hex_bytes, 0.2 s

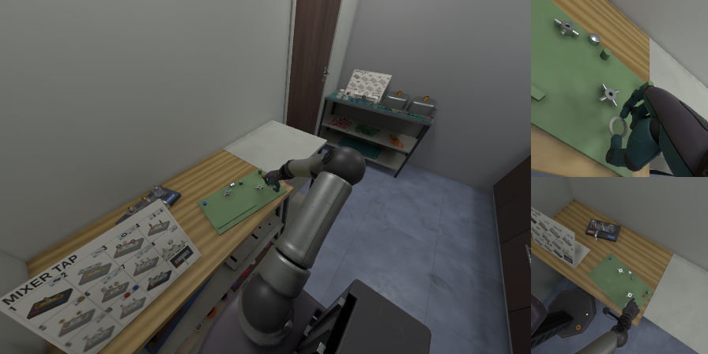R 32 717 678, -1 100 1, -67 -1 74, 17, tips 17 24 107, 18 68 108, 6 45 64, -10 41 58, -22 41 52. Base. Camera 757, 0 68 73, 100 0 0

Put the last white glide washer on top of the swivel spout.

800800800800800800FAD800800800800800800800800800800800800800800800800800800
